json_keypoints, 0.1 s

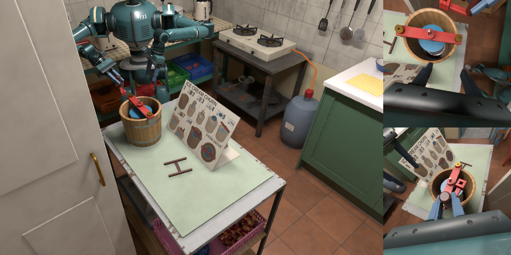R 552 -56 1141, 38 68 -63, 88 -48 1, 21. L 506 100 1140, 16 -33 -93, -90 -43 0, 67. Base. Camera 1769 207 1835, -76 6 -64, 9 100 0
{"right": {"points": [507.1, -137.4, 1216.4, 534.3, -46.1, 1140.7, 570.0, -65.6, 1140.9]}, "left": {"points": [487.7, 139.1, 1251.4, 467.1, 80.8, 1139.7, 545.7, 118.4, 1139.6]}, "base": [0.0, 0.0, 0.000]}

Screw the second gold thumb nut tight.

{"right": {"points": [523.3, -120.8, 1206.5, 548.6, -29.9, 1131.7, 567.7, -37.5, 1131.8]}, "left": {"points": [475.0, 162.3, 1256.1, 467.1, 95.8, 1147.4, 539.3, 144.5, 1147.2]}, "base": [-0.1, 0.1, 0.000]}
